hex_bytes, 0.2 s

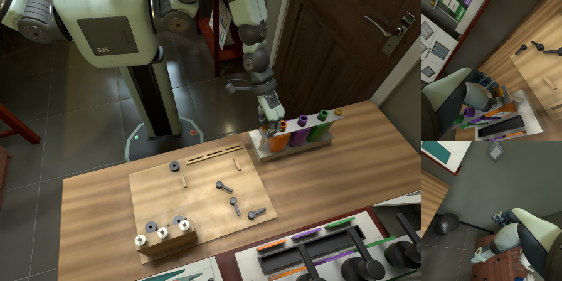R -629 297 292, 1 100 -1, -22 0 -98, 81, tips 13 -10 103, 18 89 104, 3 90 105, -11 90 102. L 148 591 420, 1 100 0, -53 1 85, 18, tips 12 -24 104, 20 -55 105, 5 -54 105, -9 -36 47. Base. Camera 1536, -3 84 54, 100 3 0

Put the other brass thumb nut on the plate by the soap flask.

8008008008008008000008008008008008008008008008008008008008017FA833800800800F6C800800800800800800800800800800800800800800800
